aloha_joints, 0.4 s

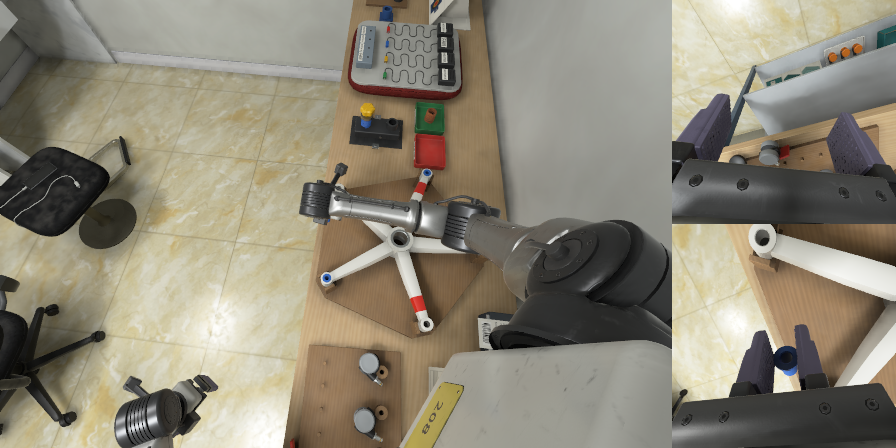R joints 12 31 -30 95 10 -94 97, 451 -344 182, 11 -38 -92, -94 -34 3, 23. L joints 7 26 -31 102 26 -94 33, 393 217 168, 0 0 -100, 0 -100 0, 94. Torso joints 626. Base. Head -52 66. Camera 197 -47 952, 25 -32 -91, -79 -62 0
[0.129, 0.450, -0.540, 1.774, 0.452, -1.641, 0.574, 1.00, 0.213, 0.546, -0.524, 1.650, 0.183, -1.645, 1.689, 0.25, 0.626, 0.000, 0.000, 0.000, -0.907, 1.152]

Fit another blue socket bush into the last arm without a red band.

[0.129, 0.451, -0.540, 1.774, 0.453, -1.642, 0.574, 1.00, 0.328, 0.552, -0.513, 1.432, 0.123, -1.546, 1.667, 0.00, 0.625, 0.000, 0.000, 0.000, -0.907, 1.152]
